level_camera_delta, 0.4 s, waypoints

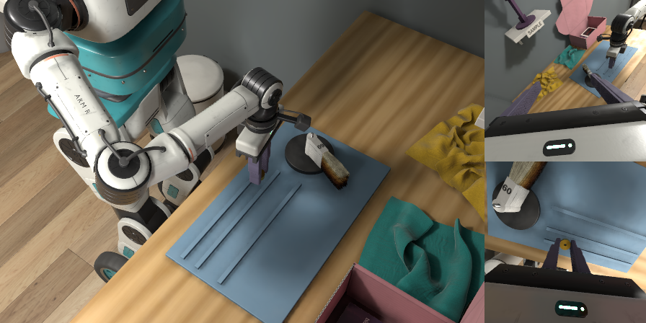R 33 980 729, 0 100 0, -45 0 -89, 25. L 208 654 1031, 32 60 -74, -95 21 -24, 128. Camera 1041, 0 79 61, 100 0 0

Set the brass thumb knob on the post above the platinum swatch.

R533476524500429500475 L500500500
